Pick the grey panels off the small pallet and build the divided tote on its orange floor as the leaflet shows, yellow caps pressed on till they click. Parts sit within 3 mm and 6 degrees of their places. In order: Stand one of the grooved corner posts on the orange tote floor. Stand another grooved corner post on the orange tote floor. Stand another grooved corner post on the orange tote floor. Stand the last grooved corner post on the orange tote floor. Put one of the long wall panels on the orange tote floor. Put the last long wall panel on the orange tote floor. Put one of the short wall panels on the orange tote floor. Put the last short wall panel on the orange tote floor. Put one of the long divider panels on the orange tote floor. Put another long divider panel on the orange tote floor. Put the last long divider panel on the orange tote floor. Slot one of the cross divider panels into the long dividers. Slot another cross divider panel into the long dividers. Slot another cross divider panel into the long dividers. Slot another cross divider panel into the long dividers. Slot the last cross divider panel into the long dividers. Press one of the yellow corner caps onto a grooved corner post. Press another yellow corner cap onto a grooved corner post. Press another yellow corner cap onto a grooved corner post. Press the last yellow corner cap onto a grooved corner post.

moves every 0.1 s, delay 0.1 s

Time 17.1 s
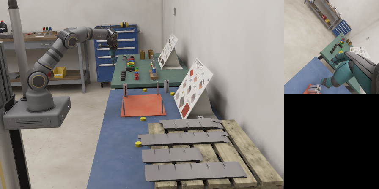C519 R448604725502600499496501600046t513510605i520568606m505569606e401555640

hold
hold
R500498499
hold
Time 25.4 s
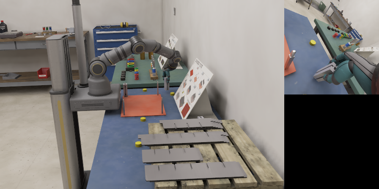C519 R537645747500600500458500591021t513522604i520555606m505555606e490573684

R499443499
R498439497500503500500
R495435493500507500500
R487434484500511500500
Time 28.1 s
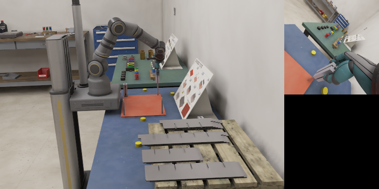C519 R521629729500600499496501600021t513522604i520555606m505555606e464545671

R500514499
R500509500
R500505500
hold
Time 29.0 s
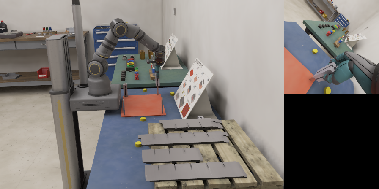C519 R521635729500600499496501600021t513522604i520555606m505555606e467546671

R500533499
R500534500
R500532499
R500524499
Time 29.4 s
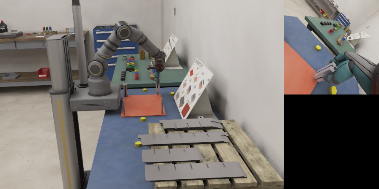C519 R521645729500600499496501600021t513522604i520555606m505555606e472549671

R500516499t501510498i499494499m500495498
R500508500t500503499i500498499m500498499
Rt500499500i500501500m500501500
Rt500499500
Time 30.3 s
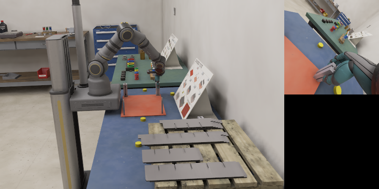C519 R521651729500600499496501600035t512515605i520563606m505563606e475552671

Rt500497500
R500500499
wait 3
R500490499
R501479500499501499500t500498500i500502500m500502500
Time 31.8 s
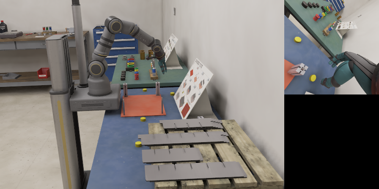C519 R537624733526596489528503596045t512510605i520568606m505568606e461543678

R571506521499512488500
R570520520499508491500
R563531518499505494500
R555535515
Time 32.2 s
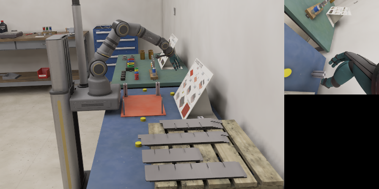C519 R557624739535592484540501592045t512510605i520568606m505568606e470550685

R541532511
R529526507
R516517503
R508509500500500499500
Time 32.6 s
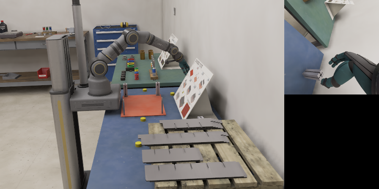C519 R573633743537591482542500591045t512510605i520568606m505568606e482563692

hold
hold
hold
hold
hold
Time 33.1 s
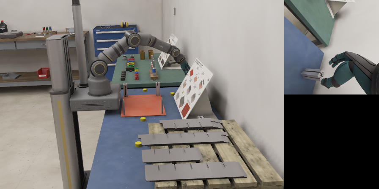C519 R575636744538591482542500591045t512510605i520568606m505568606e483565692

R503506498
R505513497
R508520496500501500500
R508524496
R509525496
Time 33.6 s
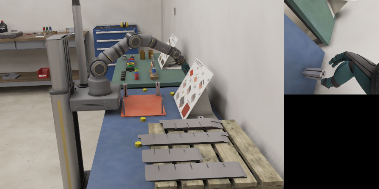C519 R576639743538591482542500591045t512510605i520568606m505568606e485567692

R509525495
R508524495
R507520496
R504514497
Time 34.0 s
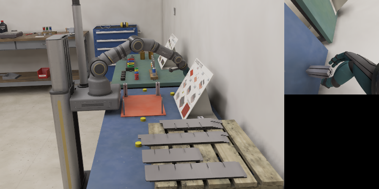C519 R579647742538591482543500590045t512510605i520568606m505568606e488573692

hold
hold
Rt500503500i500497500m500497500
Rt500509500i500492500m500491500
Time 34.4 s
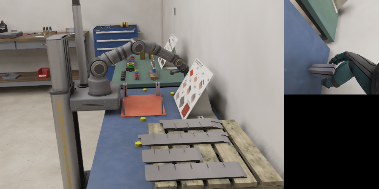C519 R580651741538591482543500590045t512510605i520568606m505568606e489576692

Rt500512500i500488500m500487500
Rt500512500i500488500m500488500
Rt500504500i500493500m500494500
Rt500500499i500498499m500498499
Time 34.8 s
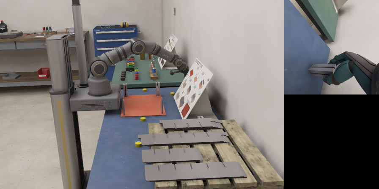C519 R580651741538591482543500590023t512521605i520556606m505556606e489576692

Rt501505498i499497498m500497498
Rt501512497i499495498m500495497
Rt501515497i499494499m500494498
Rt501514497i499494499
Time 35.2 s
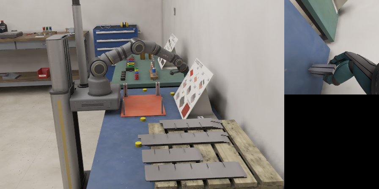C519 R580651741538591482543500590022t513521604i520555605m505555605e489576692

hold
Ri499493498
Rt501512497
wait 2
R500489499
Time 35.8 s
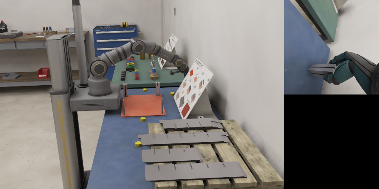C519 R580651741538591482543500590021t513522604i520556605m505556605e489576692

R500478499
R500462499
R500452499
R500444499
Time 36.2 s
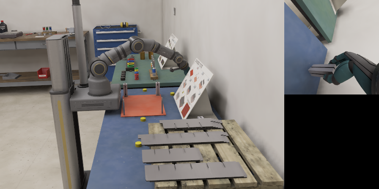C519 R580644741538591482543500590021t513522604i520556605m505556605e488573692

R499440499500503500500
R497435496500512500500
R494430492500523500500
R488428484500533500500
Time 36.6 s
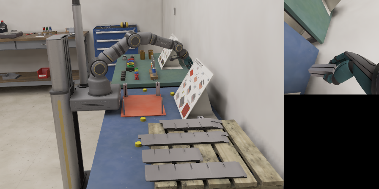C519 R580625741537591479549500587021t513522604i520556605m505556605e484566692

R482429475500538500500
R476433466500540499500
R471439458500540499500
R468446452500539499500
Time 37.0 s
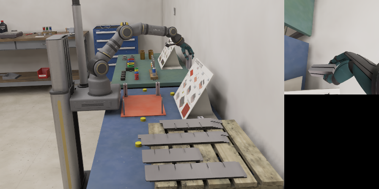C519 R573603733526591467579500561021t513522604i520556605m505556605e472556698

R466453446500538500500
R464460442500538500500e467479496
R462467438499538501500
R461474436499537500500
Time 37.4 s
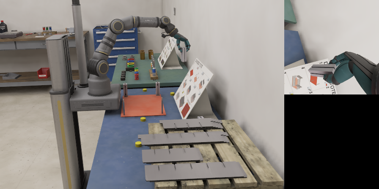C519 R562588716511591460597499524021t513522604i520556605m505556605e460548698

R462481433499537501500
R462489431499537501500
R463496430500538501500
R464504430499538500500
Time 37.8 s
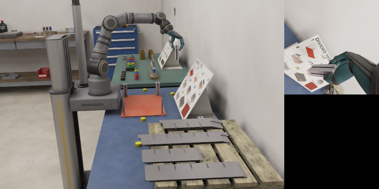C519 R547582692491591459598500478021t513522604i520556605m505556605e450541692

R465511429499539500500
R467520430499539501500
R469528432499540501500
R472537435499540501500
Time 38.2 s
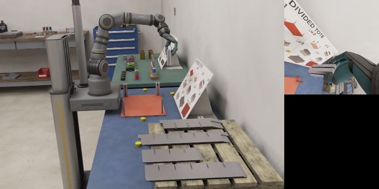C519 R536587670475591467579500439021t513522604i520556605m505556605e448539687

R475545439499541501500
R478553446500542501500
R482558453500543500500
R487559464500540500500
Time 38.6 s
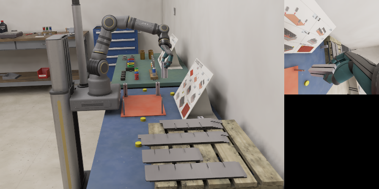C519 R528601654463591480548500413021t513522604i520556605m505556605e452541690

R492555474499536500500t500512497
R495545484500528500500
R497533490500520500500
R499519494
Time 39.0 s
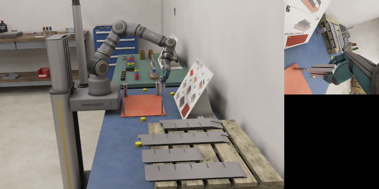C519 R525619646458590496509500400021t512522604i520555605m505556605e469552695

R500508497500505500500
R500502499
hold
hold
R500503501500500499500
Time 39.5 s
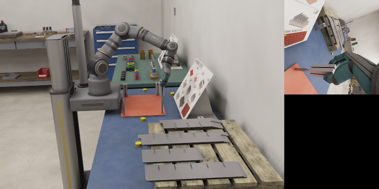C519 R525622645457590498505500400021t512522604i520555605m505556605e470553695

R500506501
R500509501e502504505
R500509501
R500510500
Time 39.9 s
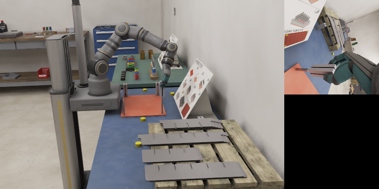C519 R525624646458591498504500400021t512522604i520555605m505556605e471554696

R500511500
R500514499
R500515500
R500516500
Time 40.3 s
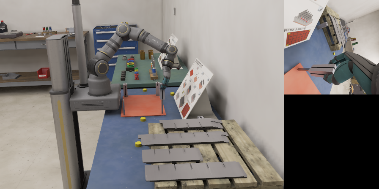C519 R525628646458591498504500400021t512522604i520555605m505556605e472555697

R500514500
R501510499501500499500
hold
hold
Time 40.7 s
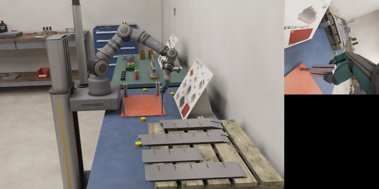C519 R525632646458591498504500400021t512522604i520555605m505556605e473557698

hold
hold
R500508500
R500518500
R500528500
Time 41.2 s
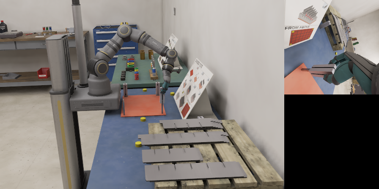C519 R525633646459591498504500400021t512522604i520555605m505556605e473557698

R500534500
R500535500500500500500
R501533500
R501525500
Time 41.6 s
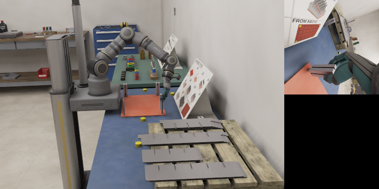C519 R525644646458591498504500400021t512522604i520556605m505556605e477561699

R501517500t501509498i500495499m500495498
R501509500t500503499i500498499m500498499
Rt500499500i500501500m500501500
Rt500499500i500501500m500501500
